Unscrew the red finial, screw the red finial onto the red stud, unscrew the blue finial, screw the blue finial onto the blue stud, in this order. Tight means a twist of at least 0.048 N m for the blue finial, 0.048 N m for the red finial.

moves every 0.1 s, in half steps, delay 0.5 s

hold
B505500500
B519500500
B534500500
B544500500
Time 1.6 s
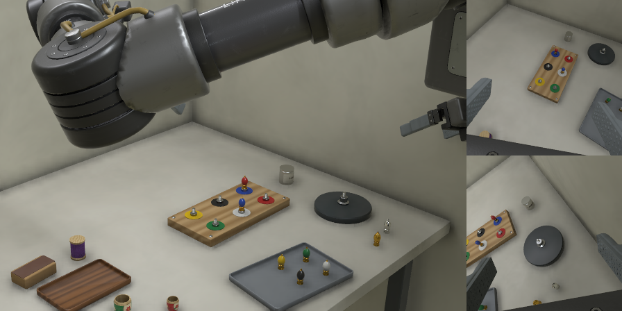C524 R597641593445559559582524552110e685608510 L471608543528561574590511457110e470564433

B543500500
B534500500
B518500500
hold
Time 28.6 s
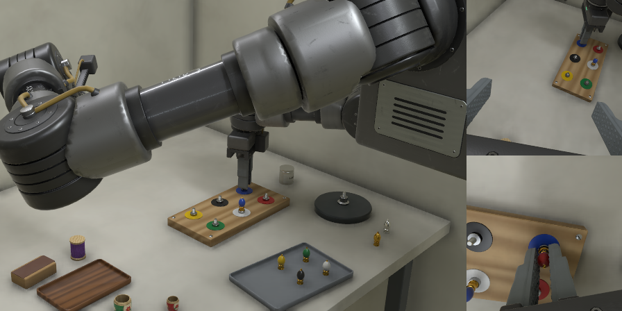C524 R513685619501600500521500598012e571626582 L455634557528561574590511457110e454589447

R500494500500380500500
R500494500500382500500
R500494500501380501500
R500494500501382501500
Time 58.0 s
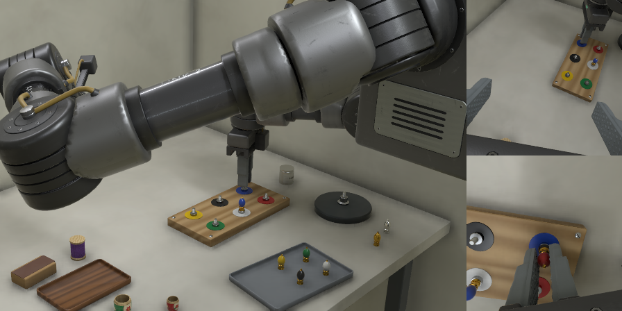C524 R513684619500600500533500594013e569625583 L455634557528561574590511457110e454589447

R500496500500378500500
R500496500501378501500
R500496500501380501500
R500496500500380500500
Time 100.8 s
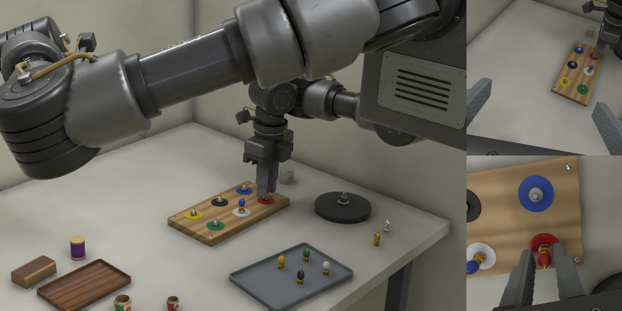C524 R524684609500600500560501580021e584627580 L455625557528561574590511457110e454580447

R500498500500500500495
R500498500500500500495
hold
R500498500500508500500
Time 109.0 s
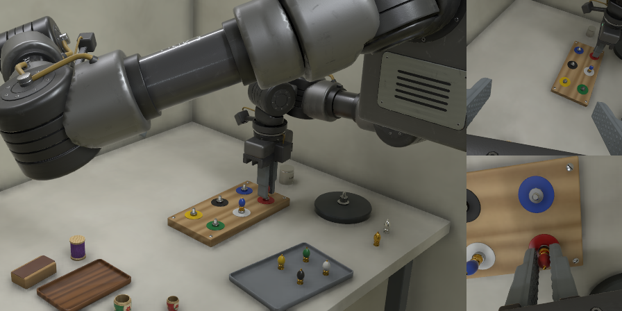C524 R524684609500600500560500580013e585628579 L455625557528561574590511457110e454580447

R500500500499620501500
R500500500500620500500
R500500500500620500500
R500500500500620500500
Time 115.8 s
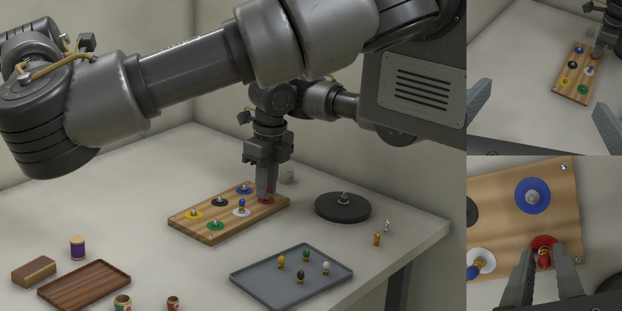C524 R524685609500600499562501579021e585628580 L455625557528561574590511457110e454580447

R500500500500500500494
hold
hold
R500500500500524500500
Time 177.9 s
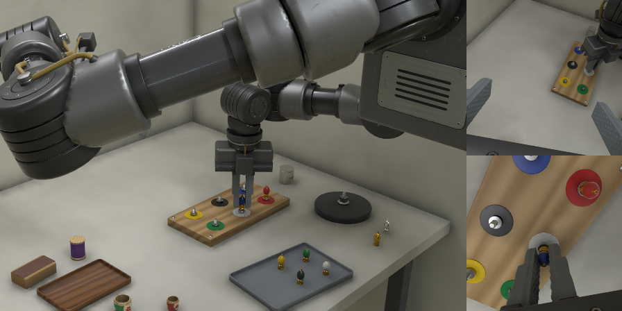C524 R511684595501600500599499515012e577623580 L455625557528561574590511457110e454580447

hold
hold
R500494500500500500510
hold
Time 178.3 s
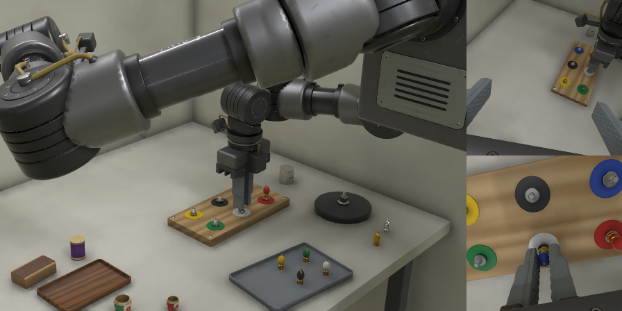C524 R511684595500600500556499583012e577623580 L455625558528561574590511457110e454580447

hold
hold
R501502499500526500500
R501502499500570500500
R501502499500604500500
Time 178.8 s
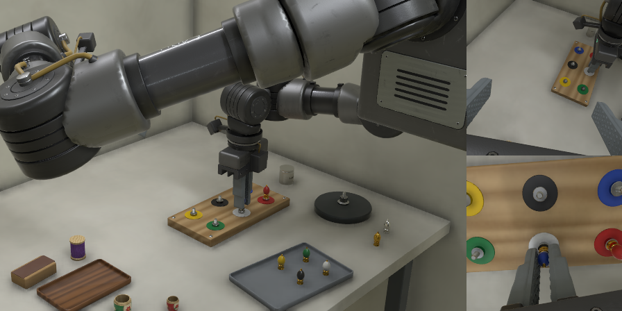C524 R511684595501600500554500584014e576622580 L455625558528561574590511457110e454580447

R501500499500618500500
R501500499501620501500
R501500499500618500500
R501502501500618500500
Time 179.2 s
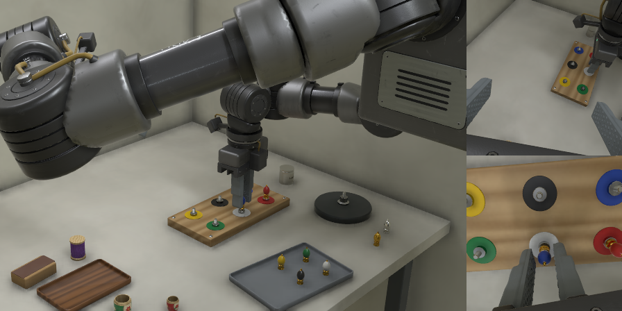C524 R511683595500600500564499577022e577623578 L455625557528561574590511457110e454580447

R501500501500618500500
R501500501501618499500
R500500500501618499500
R500500500501618501500
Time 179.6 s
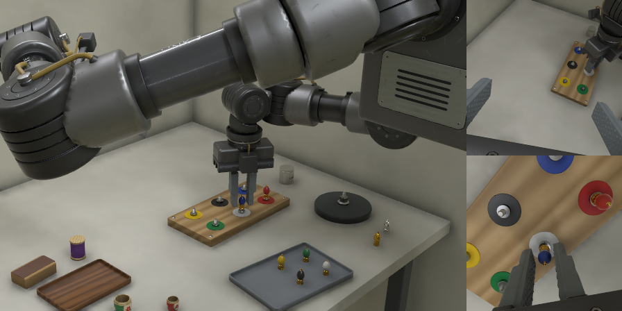C524 R511683595500600500600500506022e581627573 L455625557528561574590511457110e454580447

R500500500501618501500
R500500500500618500500
R500500500500618500500
R500500500500618500500
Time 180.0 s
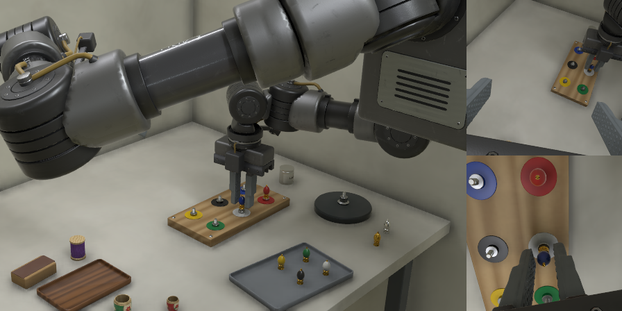C524 R512683595501600499571499430022e584629571 L455625557528561574590511457110e454580447

R500500500500618500500
R500500500500620500500
R500502500500618500500
R500502500500618500500
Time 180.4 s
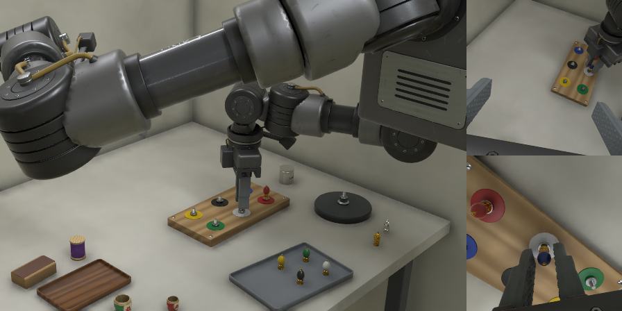C524 R511683595500600499496499400022e585630570 L455624557528561574590511457110e454580447

R500500500500618500500
R500498500500620500500
R500500500500618500500e487494501
R500500500500618500500e493496501
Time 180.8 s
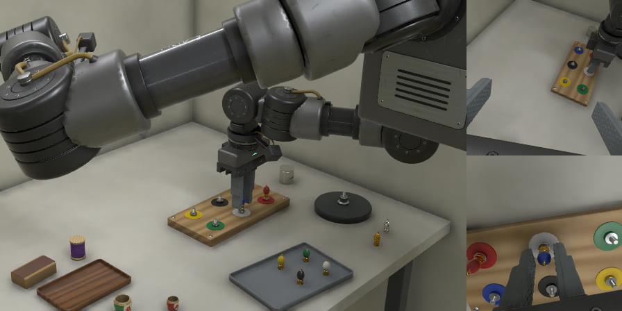C524 R511683595500600500430499429022e585629570 L455625557528561574590511457110e454580447

R501500499500618500500e500500503
R500500500500620500500e500498503
R501500501500620500500e501500501
R501500501500620500500e499498501
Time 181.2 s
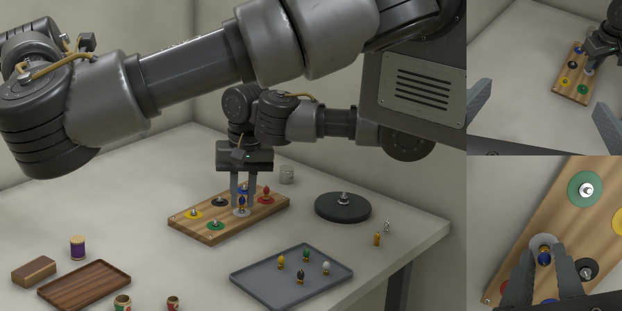C524 R511684595499600500400499504022e582628570 L455625557528561574590511457110e454580447

R500500500500620500500e500500500
R500500500500594500500
R500500500500550500500
hold
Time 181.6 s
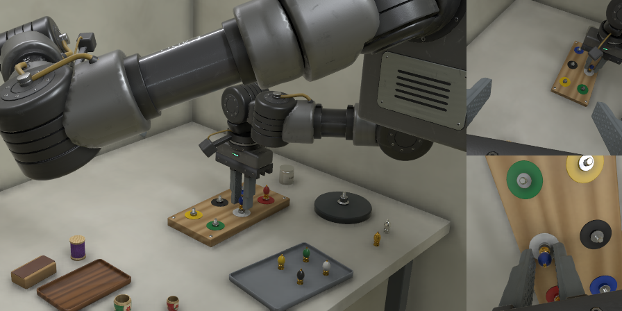C524 R511684595500600500436500577022e581628570 L455625557528561574590511457110e454580447

hold
R500500500500500500479
hold
hold
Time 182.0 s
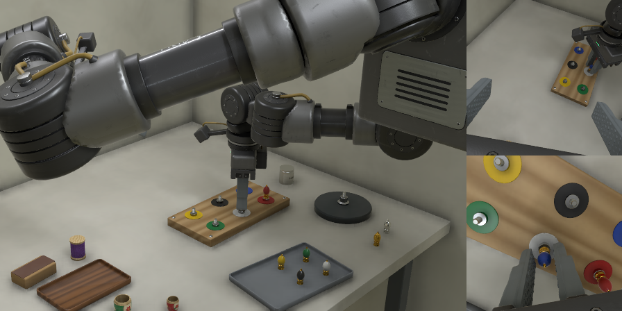C524 R511684595500600500513500599022e581627570 L455624557528561574590511457110e454580447

hold
R500498500500474500500
R500498500500430500500
R500496500500396500500
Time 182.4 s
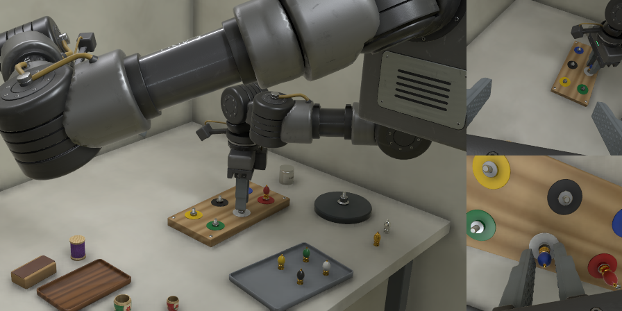C524 R511684595500600500515500599022e581627570 L455625557528561574590511457110e454580447

R500496500500382500500
R500496500500380500500
R500494500500382500500
R500494500500380500500
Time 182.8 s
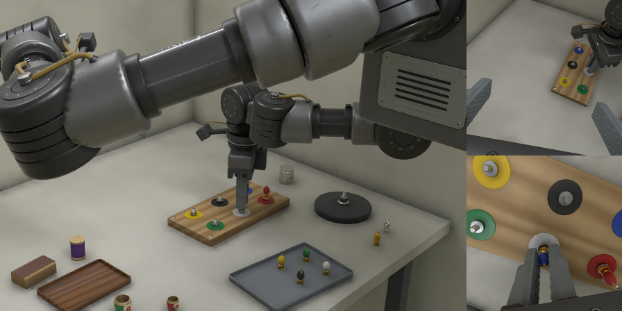C524 R511684595500600500504500600012e582628570 L455625557528561574590511457110e454580447

R500494500500382500500
R500494500500382500500
R500494500500382500500
R500494500500380500500
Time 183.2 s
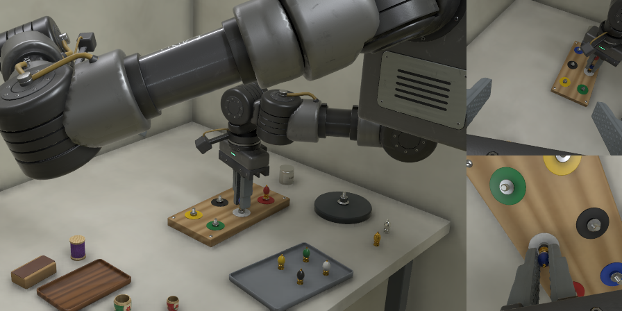C524 R511684595500600500430500571011e585629570 L455625558528561574590511457110e454580447

R500494500500382500500
R500494500500382500500
R500494500500382500500e485490508
R500494500500380500500
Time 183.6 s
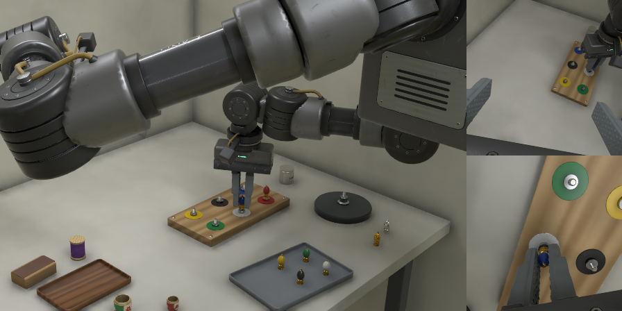C524 R511684595500600500400500506011e585630570 L455625558528561574590511457110e454580447

R500494500501380501500
R500494500501382501500
R500494500500382500500
R500494500501382499500e473480524
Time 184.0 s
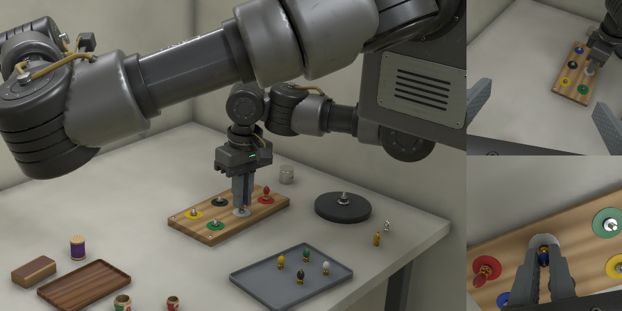C524 R511684595500600500429500430011e585629571 L455625558528561574590511457110e454580447

R500494500503380500500
R500494500501380501500
R500494500500382500500e485486516
R500494500500382500500e494494502
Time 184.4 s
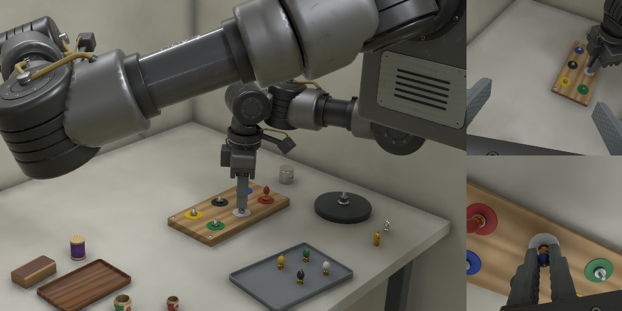C524 R511684595499600499505499400012e582627573 L455625558528561574590511457110e454580447

R500494500500380500500e499500496
R501494499500382500500e499500496
R500494500500380500500e498500494
R500494500500382500500e496498498
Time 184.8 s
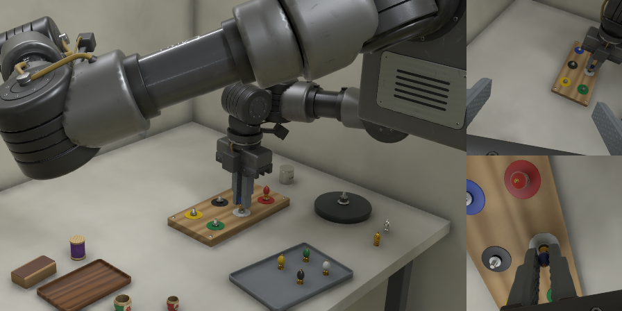C524 R511684595500600500583500445012e577623580 L455625558528561574590511457110e454580447

R500494500501380501500e497498500
R500494500501404501500e499500499
R500494500500450500500
hold
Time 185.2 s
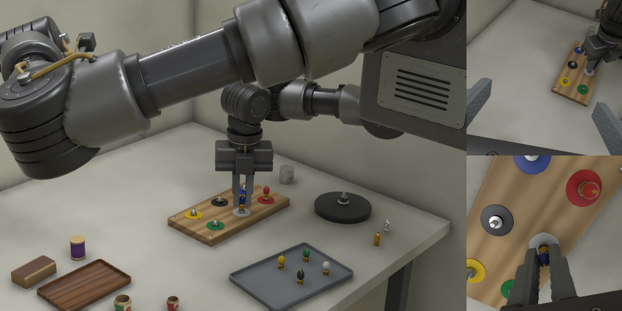C524 R511684595500600500597500525012e577623579 L455625558528561574590511457110e454580447

R501494499500498500500
hold
hold
R500494500500500500510
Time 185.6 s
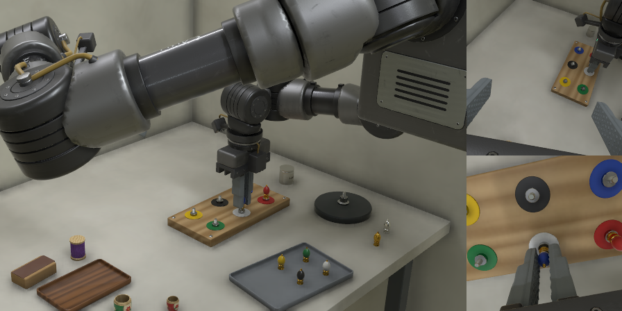C524 R511683595500600500556500583012e577623580 L455625558528561574590511457110e454580447

hold
hold
hold
R503500497500508500500
R501502499500546500500
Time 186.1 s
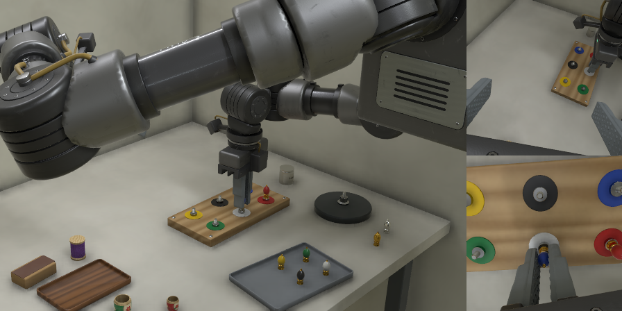C524 R511683595500600500554500584011e577623580 L455625558528561574590511457110e454580447

R501502499500590500500
R501502499500614500500
R501500499500620500500
R501500501500618500500
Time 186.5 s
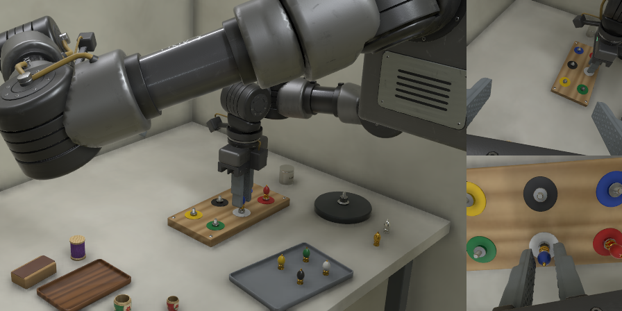C524 R511682595500600500554500584021e576622579 L455624557528561574590511457110e454580447

R501500501500618500500
R501502501500618500500
R500500500501618499500
R501500499501620499500
